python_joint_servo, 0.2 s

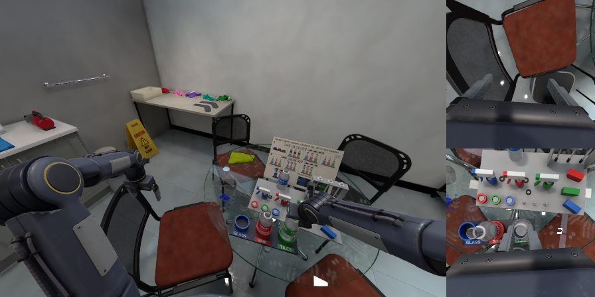R joints -26 10 -24 126 -46 25 44, 431 -236 189, 44 -5 -90, -12 -99 0, 24. L joints 18 22 -6 90 -18 61 -16, 445 421 182, 0 0 -100, 0 -100 0, 110. Torso joints 478. Base. Camera 60 12 759, 81 11 -57, 13 -99 0
right.servo_j([-0.447, 0.170, -0.423, 2.202, -0.802, 0.444, 0.761])
right.gripper.move(0.024)
left.servo_j([0.320, 0.390, -0.108, 1.569, -0.319, 1.062, -0.278])
left.gripper.move(0.110)
torso.move(0.478)
base.move(0.000, 0.000, 0.000)

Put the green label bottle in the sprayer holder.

right.servo_j([-0.445, 0.185, -0.431, 2.209, -0.818, 0.422, 0.776])
right.gripper.move(0.018)
